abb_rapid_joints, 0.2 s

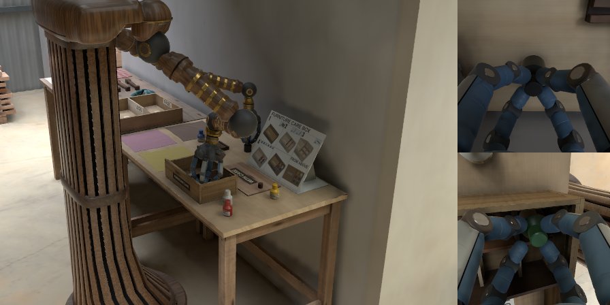R joints 59 59 -130 119 57 -88 -58, 332 -199 926, -30 -14 -95, -68 73 11, 31, tips 0 -25 179, 26 0 179, 0 25 179, -26 0 179. L joints 18 56 -79 48 57 -75 -14, 808 144 916, 0 0 -100, -71 71 0, 19, tips 0 17 179, 19 0 178, 0 -21 179, -20 0 178. Torso joints 599. Base. Camera -843 -2199 2045, 50 77 -39, 84 -54 1
T_ROB_R: MoveAbsJ [58.6,58.6,-130.0,118.6,57.0,-88.5,-58.4], vmax, fine, tool0;
T_ROB_R: g_MoveTo 30.9;
T_ROB_R: Set_thumb [0.0,-25.3,178.5];
T_ROB_R: Set_index [25.7,0.0,178.9];
T_ROB_R: Set_middle [0.3,25.2,178.5];
T_ROB_R: Set_ring [-25.6,0.2,178.6];
T_ROB_L: MoveAbsJ [17.8,55.6,-78.5,47.8,56.6,-75.0,-14.1], vmax, fine, tool0;
T_ROB_L: g_MoveTo 18.6;
T_ROB_L: Set_thumb [0.0,17.4,179.0];
T_ROB_L: Set_index [18.6,-0.1,178.3];
T_ROB_L: Set_middle [-0.3,-20.8,178.9];
T_ROB_L: Set_ring [-19.8,-0.2,178.5];
Set_torso [598.6];
Set_base [0.0,0.0,0.0];

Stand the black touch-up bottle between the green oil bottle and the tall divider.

T_ROB_R: MoveAbsJ [58.7,58.9,-129.7,119.3,57.3,-88.9,-58.1], vmax, fine, tool0;
T_ROB_R: g_MoveTo 31.0;
T_ROB_R: Set_index [26.2,0.0,178.8];
T_ROB_R: Set_middle [0.3,25.0,178.6];
T_ROB_R: Set_ring [-26.2,0.2,178.6];
T_ROB_L: g_MoveTo 3.9;
T_ROB_L: Set_thumb [0.0,5.3,172.6];
T_ROB_L: Set_index [2.8,-1.8,169.9];
T_ROB_L: Set_middle [-1.6,-1.9,168.8];
T_ROB_L: Set_ring [-2.5,1.2,169.3];
Set_base [0.0,-0.1,0.0];
